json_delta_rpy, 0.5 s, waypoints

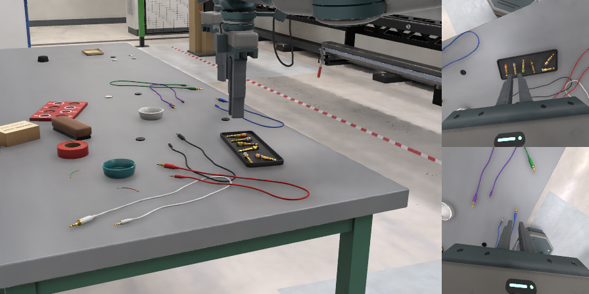R 712 -137 73, 0 0 -100, -64 -77 0, 18. L 630 208 73, 0 0 -100, -41 91 0, 14. Base. Camera 447 1376 387, 17 -93 -32, -98 -18 1

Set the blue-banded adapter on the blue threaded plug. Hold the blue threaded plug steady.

{"right": {"position": {"x": 7.0, "y": -5.1, "z": -62.0}, "rotation": {"roll": 0.3, "pitch": -0.1, "yaw": -1.0}}, "left": {"position": {"x": -6.2, "y": -2.5, "z": -59.6}, "rotation": {"roll": 0.0, "pitch": 0.1, "yaw": -1.1}}}
